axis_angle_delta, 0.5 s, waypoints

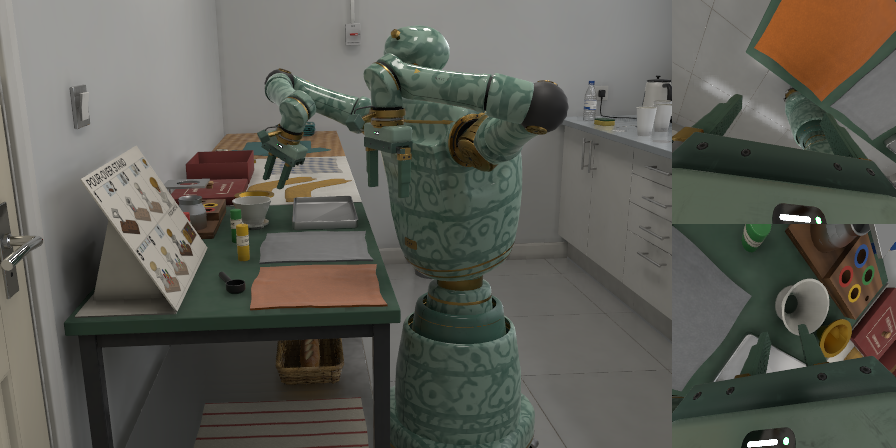R 461 -200 142, 21 -36 -91, 48 -77 42, 40. L 418 333 214, 0 0 -100, 0 -100 0, 110. Base. Camera 1084 1501 492, -41 -87 -25, -90 43 -2

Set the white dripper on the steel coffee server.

right position: 1.9 -3.2 -7.9; rotation: -0.29 -0.76 -0.58 0.8
left position: 0.0 0.0 0.0
base: 0.0 0.0 0.0
